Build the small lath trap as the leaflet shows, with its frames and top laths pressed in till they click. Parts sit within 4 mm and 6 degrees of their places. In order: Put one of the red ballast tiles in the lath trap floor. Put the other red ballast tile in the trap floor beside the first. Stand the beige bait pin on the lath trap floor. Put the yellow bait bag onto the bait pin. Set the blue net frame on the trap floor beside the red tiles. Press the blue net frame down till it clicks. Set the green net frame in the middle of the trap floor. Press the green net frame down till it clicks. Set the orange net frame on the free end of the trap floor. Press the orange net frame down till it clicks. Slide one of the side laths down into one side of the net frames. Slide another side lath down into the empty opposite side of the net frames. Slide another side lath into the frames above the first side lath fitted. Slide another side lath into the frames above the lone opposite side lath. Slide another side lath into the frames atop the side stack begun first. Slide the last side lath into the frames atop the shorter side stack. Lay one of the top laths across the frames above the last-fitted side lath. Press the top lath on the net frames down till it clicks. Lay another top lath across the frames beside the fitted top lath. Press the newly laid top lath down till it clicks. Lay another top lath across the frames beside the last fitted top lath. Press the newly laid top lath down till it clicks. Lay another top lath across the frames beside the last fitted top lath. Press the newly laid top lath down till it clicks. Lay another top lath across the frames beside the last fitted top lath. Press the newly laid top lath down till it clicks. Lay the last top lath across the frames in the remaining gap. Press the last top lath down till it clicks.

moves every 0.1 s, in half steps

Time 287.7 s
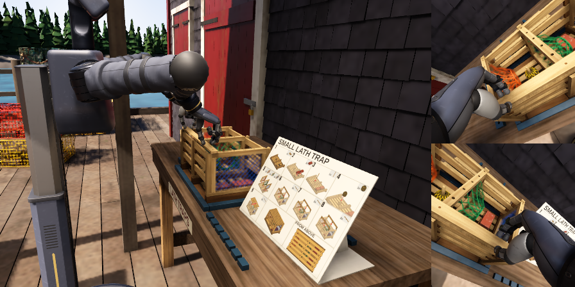C515 R494574532500600500594500534017t515529624i524561625m506561625r490540566l478539560e484506446 L471574597500600499406500467014t515469624i524441626m506439625r490460566l479461560e411507660

R500514500t500503500i500495500m500495500 L500516500t500496500i500507499m500505500
R500516500t500504500i500495500m500495500 L500518500t500496500i500506500m500505500
R498520499t500504500i500501500m500496500 L498518499t500496500m500505500
Rt500501501i500502500m500496501 L496520499t500495500m500505500
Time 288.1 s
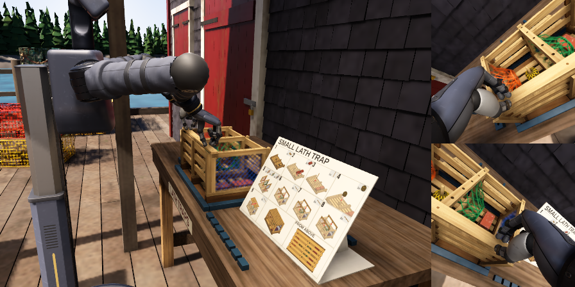C515 R495575533502600500594498534009t515532624i524556626m506556625r490540566l478539560e484507446 L471575597502600499406501466003t516465625i524449626m506445625r490460566l479461560e411508660

Rt500499500 Lt499494500m500505500
Rm500496501 L498520499t499494500
Rm500495501 Lm501500500
Rt500500499i500503500m500507500 Lt500496498i499502499m500501499
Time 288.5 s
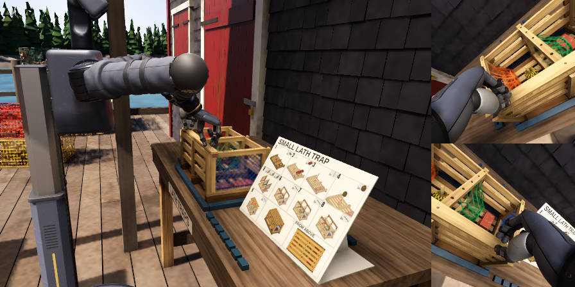C515 R495575533503600500594498534010t515531624i524559626m506554625r490540566l478539560e485507447 L471575597501600499406501467000t514462625i524449626m506450625r490460566l479461560e411508660

R494510498t500501500m500510500 L500512504t501499499i500499500m500498500
R494500498t500499500i500503500m500511500 L500502504i500498500m500497500
R503488499t500488501i500510500m499518501 L500488504t501508499i501491499m500487500
R506480502i500511499m499517500 L503478503499498502500t500517499i501483499m500481500
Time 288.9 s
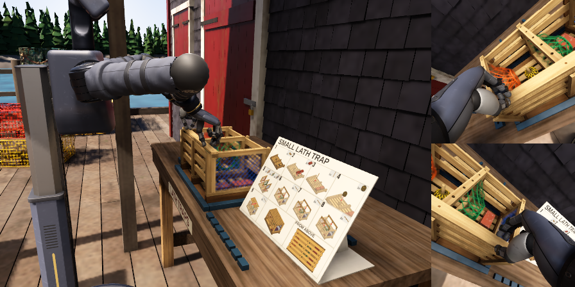C515 R495574532500600500594500534021t515529624i524564626m506567625r490540566l478539560e484507446 L471574597500600499406500467002t515463624i524446626m506445625r490460566l479461560e410507660

R509484504t500493500i500507499m500506500 L506482502499498504500t500515500i500482500
R513492505i500502500m501497501 L509494504499500504500i499488500
R511498504 Li499496500
Rm500497500 L504502501499500502500
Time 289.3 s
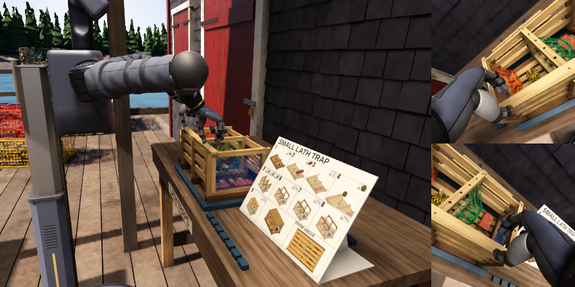C515 R497572533500600500594500534034t515522624i524571625m507572626r490540566l478539560e484506446 L472572598498600498406497466033t515477624i524429625m506429625r490460566l479461560e410506660

hold
hold
hold
hold
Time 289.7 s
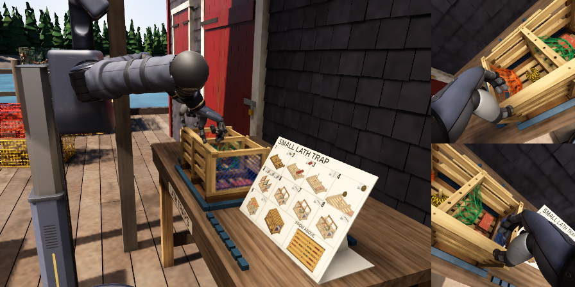C515 R497572533500600500594500534034t515522624i524571625m506571625r490540566l478539560e484506446 L472572598497600498406497466034t515478624i524429625m506429625r490460566l479461560e411506660

R499502497
hold
hold
hold
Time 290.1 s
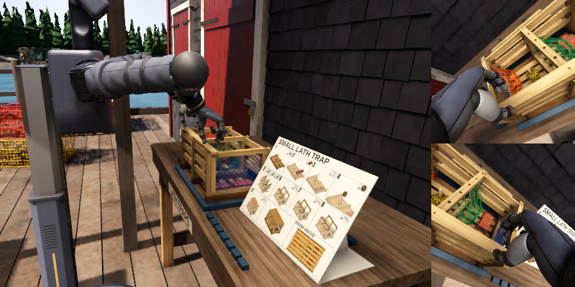C515 R497572533500600500594500534034t515522624i524571625m506571625r490540566l478539560e484506446 L472572598497600498406497466034t515478624i524429625m506429625r490460566l479461560e411506660

B503500500
B511500500
B523500500
B535500500
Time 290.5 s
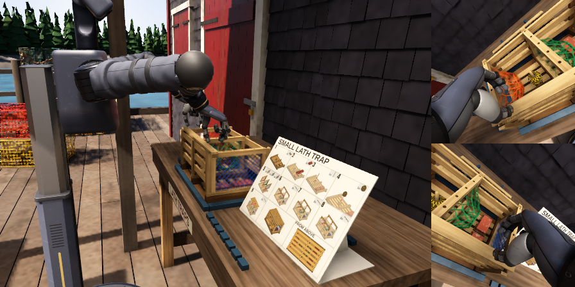C515 R502572535501600500594499534034t515522624i524571625m506571625r490540566l478539560e489506448 L478571600498600498406497466034t515478624i524429625m506429625r490460566l479461560e415506662

B545500500
B553500500
B558500500
B561500501
